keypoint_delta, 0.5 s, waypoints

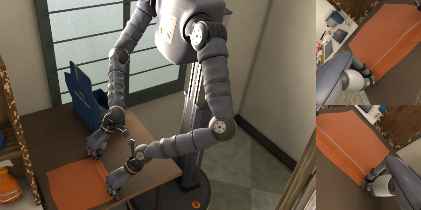R -197 1071 981, -3 100 1, -76 -2 -65, 0, tips 14 41 125, 20 47 125, 4 49 126, -12 47 122, -27 49 109. L -98 1071 807, 0 100 -3, 95 1 31, 0, tips 14 -40 126, 20 -47 124, 4 -48 126, -13 -47 122, -27 -49 110. Base. Camera 1086, 4 61 79, 100 -7 0

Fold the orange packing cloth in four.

R498482501500500502500500502t505531485i499486493m501491495r500500500l500501500 L500484499500500498500500498t504465485i498514493m501509495r500500499l500500500 B500500500
